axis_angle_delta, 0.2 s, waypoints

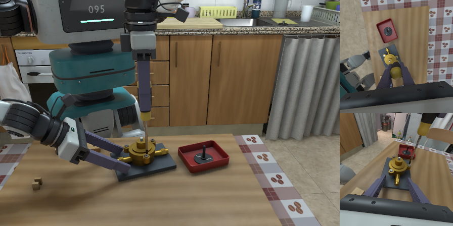R 415 -54 43, 13 79 -60, 99 -16 0, 76. L 465 0 217, 0 0 -100, 93 -37 0, 28. Base. Camera 1007 -244 484, -77 45 -45, 50 87 0

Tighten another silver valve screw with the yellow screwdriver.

right position: -0.1 -0.2 -1.1; rotation: -0.99 0.04 0.11 1.3
left position: 0.1 -0.1 -0.1; rotation: 0.00 0.00 1.00 21.5; gripper: 0.0
base: 0.0 0.0 0.0
